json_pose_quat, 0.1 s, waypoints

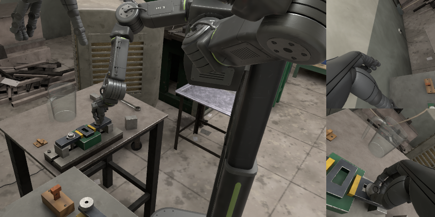R 444 -45 882, -1 1 -100, 75 -66 -1, 10, tips 13 28 104, 20 53 105, 5 47 104, -8 35 47, -18 35 43. L 333 425 1380, 0 0 -100, -100 0 0, 81, tips 13 10 103, 18 -89 104, 3 -90 105, -11 -90 102, -24 -88 86. Base. Camera 83 873 1548, 10 -85 -52, -98 -17 8
{"right": {"position": [0.444, -0.045, 0.882], "rotation": [0.007, -0.911, -0.413, 0.000], "gripper": 0.010, "thumb": [0.013, 0.028, 0.104], "index": [0.020, 0.053, 0.105], "middle": [0.005, 0.047, 0.104], "ring": [-0.008, 0.035, 0.047], "little": [-0.018, 0.035, 0.043]}, "left": {"position": [0.333, 0.425, 1.380], "rotation": [0.001, 0.707, -0.707, -0.001], "gripper": 0.081, "thumb": [0.013, 0.010, 0.103], "index": [0.018, -0.089, 0.104], "middle": [0.003, -0.090, 0.105], "ring": [-0.011, -0.090, 0.102], "little": [-0.024, -0.088, 0.086]}, "base": [0.000, 0.000, 0.000]}

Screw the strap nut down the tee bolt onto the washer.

{"right": {"position": [0.445, -0.044, 0.883], "rotation": [0.002, -0.929, -0.369, -0.001], "gripper": 0.000, "thumb": [0.017, 0.047, 0.096], "index": [0.018, 0.040, 0.100], "middle": [0.004, 0.041, 0.102], "ring": [-0.009, 0.037, 0.046], "little": [-0.018, 0.034, 0.043]}, "left": {"position": [0.333, 0.424, 1.380], "rotation": [0.001, 0.707, -0.707, 0.000]}}
